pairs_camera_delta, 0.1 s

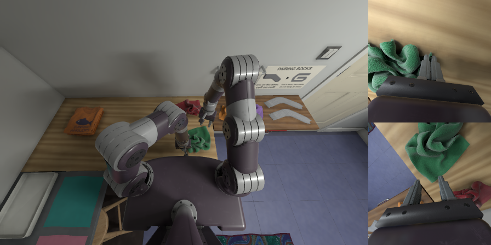R 141 7 808, 1 58 81, -93 -29 22, 44. L -3 182 858, 4 46 89, -100 7 1, 6. Base. Head 0 60. Camera 1653, 0 -50 -87

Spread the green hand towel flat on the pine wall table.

R: position x=-4 y=+1 z=+2 | L: position x=-6 y=-2 z=-6 rotation rx=+0.2 ry=+0.2 rz=-0.1 grip=-1 | base forward=+0 left=+0 turn_left=+0.0
